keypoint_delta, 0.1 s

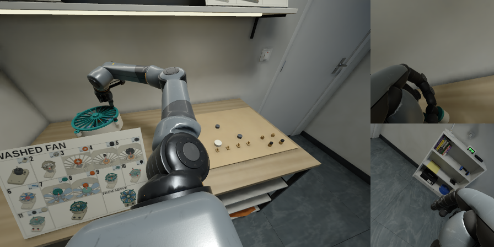R 438 285 -252, 0 100 0, 97 1 25, 96, tips 17 -13 122, 29 106 123, 6 107 125, -18 107 121. L -436 375 624, -4 100 4, 72 6 -69, 4, tips 17 -30 107, 25 -57 108, 6 -45 63, -14 -42 56. Base. Head 76 40. Camera 552, 0 64 77, 100 0 0

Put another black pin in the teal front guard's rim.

R500500500t500500500i500500500r500500500 L500499500503501497497500503t500502500i500498500m500500500r500500500 B500500500
